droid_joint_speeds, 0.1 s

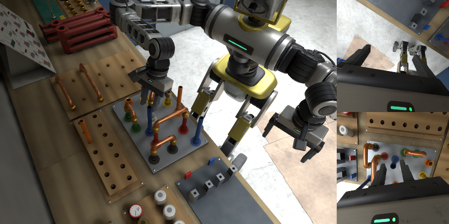R joints 98 35 -83 110 -96 93 71, 453 -102 995, 31 2 -95, 6 -100 0, 36. L joints 111 75 -81 122 -69 111 -129, 320 310 1043, 0 0 -100, 0 -100 0, 110. Torso joints 352. Base. Camera 827 283 1682, -46 -37 -81, -66 75 4

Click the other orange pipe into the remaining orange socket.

[0.36, -0.02, 0.00, -0.30, 0.28, 0.11, -0.25, 0.67, 0.00, -0.01, 0.00, -0.01, 0.00, 0.01, 0.01, 0.00, -0.003, 0.000, 0.000, 0.00]
